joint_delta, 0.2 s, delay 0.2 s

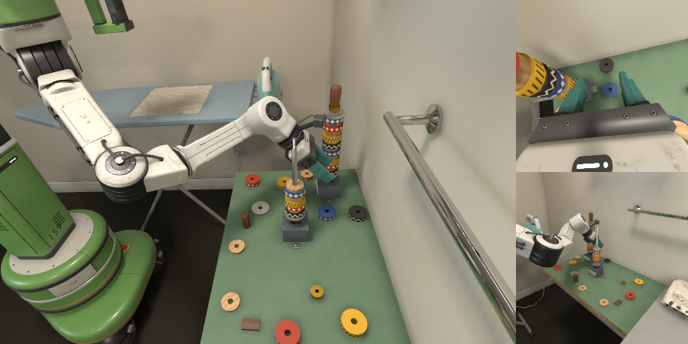R joints 51 64 -92 98 29 -65 -123, 1006 -66 164, 68 -4 -73, -5 -100 1, 60. Torso joints 386. Base. Camera 904 -669 640, -11 78 -62, 99 7 -9

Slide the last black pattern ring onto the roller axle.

R381461512238440650529500 B500500500
